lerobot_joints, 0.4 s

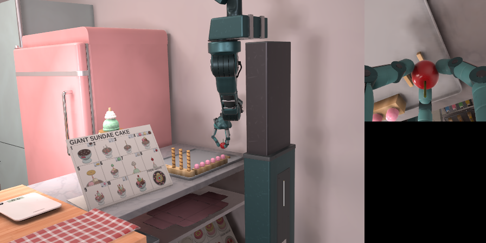R joints 64 41 58 41 -100 92, 373 -428 80, 1 -1 -100, -86 -52 0, 33, tips 0 -25 152, 21 12 152, -22 13 152. Torso joints 751. Base. Camera -756 1314 563, 62 -76 -16, -78 -63 -4
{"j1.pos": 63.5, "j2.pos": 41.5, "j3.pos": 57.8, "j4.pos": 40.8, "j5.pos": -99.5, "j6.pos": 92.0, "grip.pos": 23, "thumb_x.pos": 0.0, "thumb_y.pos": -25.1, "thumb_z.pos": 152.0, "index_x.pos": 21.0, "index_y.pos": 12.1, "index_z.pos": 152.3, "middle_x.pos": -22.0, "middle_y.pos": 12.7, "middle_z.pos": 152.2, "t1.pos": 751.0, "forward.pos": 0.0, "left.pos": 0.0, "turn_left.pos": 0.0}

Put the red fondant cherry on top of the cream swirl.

{"j1.pos": 56.2, "j2.pos": 36.2, "j3.pos": 80.3, "j4.pos": 43.8, "j5.pos": -107.1, "j6.pos": 109.5, "grip.pos": 12, "thumb_x.pos": 0.0, "thumb_y.pos": -21.1, "thumb_z.pos": 151.0, "index_x.pos": 16.0, "index_y.pos": 8.1, "index_z.pos": 150.3, "middle_x.pos": -17.0, "middle_y.pos": 9.7, "middle_z.pos": 150.2, "t1.pos": 751.0, "forward.pos": 0.2, "left.pos": 0.0, "turn_left.pos": 0.0}
